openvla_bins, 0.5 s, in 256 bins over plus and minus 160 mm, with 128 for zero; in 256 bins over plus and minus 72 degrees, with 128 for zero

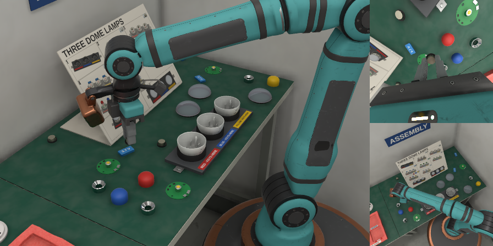R -142 34 1184, 0 82 57, 44 51 -74, 20. Camera 1612, 0 -82 -57

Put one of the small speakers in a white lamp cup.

205 113 154 127 98 107 32
